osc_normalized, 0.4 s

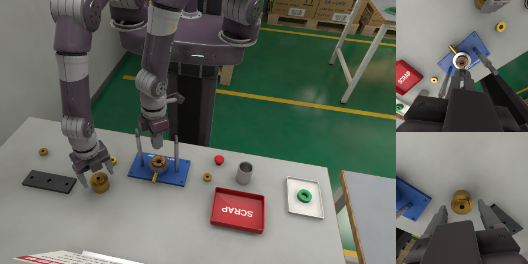R 500 -175 879, 0 0 -100, 76 -65 0, 74. L 397 -6 970, 0 0 -100, -77 -64 0, 12. Base. Camera 935 196 1596, -69 -10 -71, -18 98 5

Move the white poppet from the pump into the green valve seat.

[-0.005, 0.001, 0.110, 0.000, 0.000, 0.000, -0.58, 0.002, 0.207, 0.487, 0.000, 0.000, 0.000, 1.00, 0.000, 0.000, 0.000]
